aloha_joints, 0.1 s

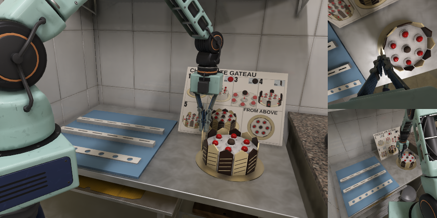R joints -14 47 -14 89 12 45 -32, 585 37 919, 1 -2 -100, 46 -89 2, 3. Torso joints 423. Base. Camera -16 -477 1251, 60 73 -33, 78 -63 2
[-0.241, 0.821, -0.238, 1.552, 0.215, 0.789, -0.553, 0.02, 0.423, 0.000, 0.000, 0.000]

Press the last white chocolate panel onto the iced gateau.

[-0.228, 0.862, -0.227, 1.545, 0.221, 0.752, -0.559, 0.00, 0.424, 0.000, 0.000, 0.000]
